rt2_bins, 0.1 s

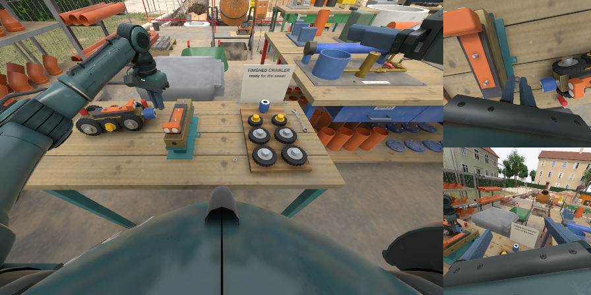R 432 -276 1252, 93 35 -7, 35 -86 36, 110. L 584 236 972, 0 1 -100, 38 93 1, 12. Base. Head 0 50. Camera 106 0 1295, 64 0 -77, 0 -100 0

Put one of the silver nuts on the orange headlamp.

0 128 128 128 128 128 128 0 127 126 132 128 128 167 255 128 128 128 128 128
